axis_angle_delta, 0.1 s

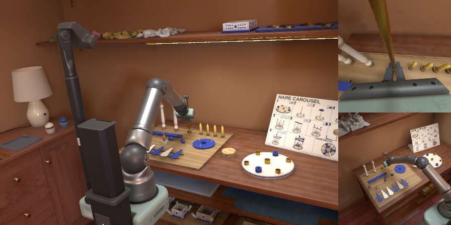R 813 174 891, 69 12 -72, 17 -99 0, 8. Camera -850 -786 1594, 79 53 -32, 52 -85 -10

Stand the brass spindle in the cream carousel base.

position: -3.8 -3.5 0.9; rotation: -0.10 0.98 -0.16 3.6; gripper: 0.0
